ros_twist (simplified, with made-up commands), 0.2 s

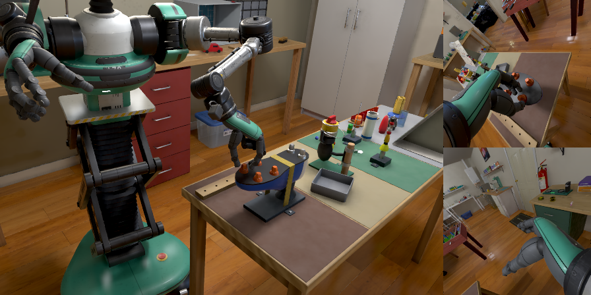R 527 -187 410, 63 56 -53, 70 -72 6, 96, tips 15 -12 123, 21 106 124, 4 106 125, -13 107 122, -28 104 102. L 520 208 172, 0 -1 -100, -48 -88 1, 21, tips 15 -29 125, 24 -64 125, 6 -65 126, -10 -40 66, -21 -39 60. Base. Camera 1135 -254 614, -75 47 -46, 51 86 5

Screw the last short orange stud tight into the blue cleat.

right_twist: {linear: {x: 0.000, y: 0.000, z: 0.000}, angular: {x: 0.00, y: 0.00, z: 0.00}}
right_gripper: {position: 0.096}
right_thumb: {thumb_x: 0.000, thumb_y: 0.000, thumb_z: 0.000}
right_index: {index_x: 0.000, index_y: 0.000, index_z: 0.000}
right_middle: {middle_x: 0.000, middle_y: 0.000, middle_z: 0.000}
right_ring: {ring_x: 0.000, ring_y: 0.000, ring_z: 0.000}
right_little: {little_x: 0.000, little_y: 0.000, little_z: 0.000}
left_twist: {linear: {x: 0.003, y: 0.000, z: -0.005}, angular: {x: -0.01, y: -0.01, z: 1.96}}
left_gripper: {position: 0.021}
left_thumb: {thumb_x: 0.000, thumb_y: 0.000, thumb_z: 0.000}
left_index: {index_x: 0.000, index_y: 0.000, index_z: 0.000}
left_middle: {middle_x: 0.000, middle_y: 0.000, middle_z: 0.000}
left_ring: {ring_x: 0.000, ring_y: 0.000, ring_z: 0.000}
left_little: {little_x: 0.000, little_y: 0.000, little_z: 0.000}
cmd_vel: {linear: {x: 0.000, y: 0.000}, angular: {z: 0.00}}
